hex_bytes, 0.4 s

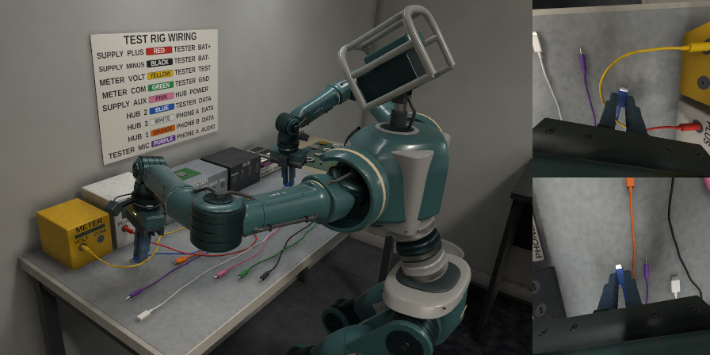R 99 566 1346, 8 98 16, 88 0 -47, 11. L -267 566 874, -14 99 -9, -60 -1 80, 15. Base. Camera 611, 2 38 92, 100 -4 0

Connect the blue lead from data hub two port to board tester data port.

8378026DC80B7FC7FFFFF8348006E3800800800FFC800800800
